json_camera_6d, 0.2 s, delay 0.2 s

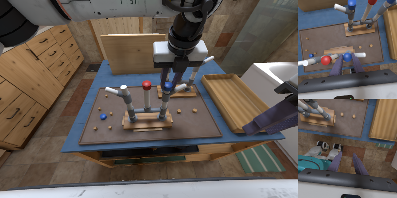R 282 76 251, 0 64 76, 100 -4 3, 45. L 76 -58 390, -1 42 91, 100 -5 3, 34. Base. Head -2 50. Camera 544, 0 -64 -77
{"right": {"position": [0.282, 0.076, 0.251], "rotation": [-0.053, -0.764, 0.644, 0.999, -0.041, 0.034], "gripper": 0.045}, "left": {"position": [0.076, -0.058, 0.390], "rotation": [-0.054, -0.905, 0.422, 0.999, -0.046, 0.028], "gripper": 0.034}, "base": [0.000, 0.000, 0.000], "head": [-0.033, 0.872]}

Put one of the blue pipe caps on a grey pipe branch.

{"right": {"position": [0.282, 0.075, 0.251], "rotation": [-0.053, -0.763, 0.644, 0.999, -0.040, 0.034], "gripper": 0.045}, "left": {"position": [0.075, -0.057, 0.391], "rotation": [-0.052, -0.905, 0.423, 0.999, -0.043, 0.031], "gripper": 0.050}, "base": [0.000, 0.000, 0.000], "head": [-0.032, 0.871]}
